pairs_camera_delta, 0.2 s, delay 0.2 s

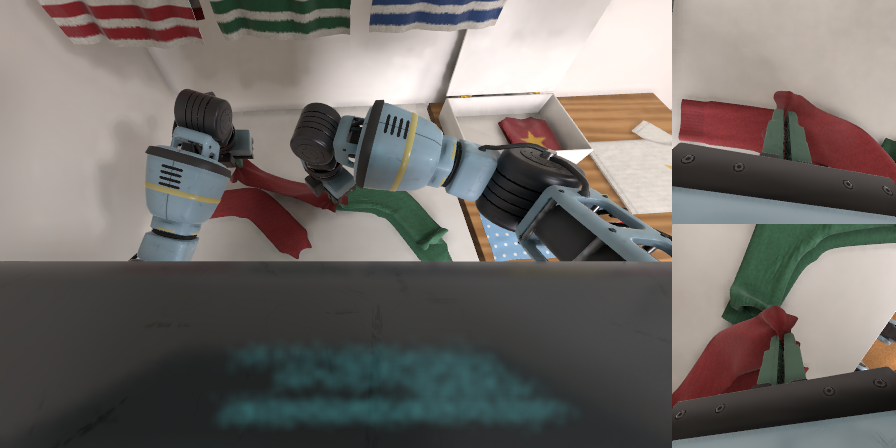R -3 -64 600, 13 37 92, 65 67 -36, 4. L -249 -155 649, -12 15 98, 99 -4 12, 4. Base. Head 0 62. Camera 728, 0 -47 -88

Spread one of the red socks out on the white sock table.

R: position x=-75 y=-6 z=+8 rotation rx=-1.2 ry=-1.9 rz=-1.6 grip=+2 | L: position x=-82 y=+5 z=+3 rotation rx=-1.9 ry=-3.1 rz=-1.7 grip=+1 | base forward=+0 left=+0 turn_left=+0.0
